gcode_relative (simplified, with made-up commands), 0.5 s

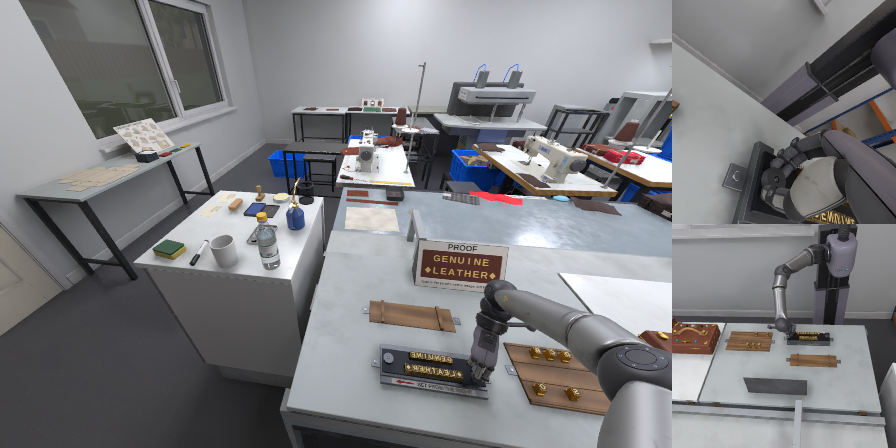R 420 -358 39, 0 0 -100, -85 53 0, 17, tips 12 25 104, 20 53 104, 5 55 105, -9 36 47. Base. Camera 140 -4 674, 82 0 -57, 0 -100 0

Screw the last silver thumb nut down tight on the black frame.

G91 G1 X-0.4 Y0.1 Z-0.9 A0.0 B0.0 C-12.8 S1.7
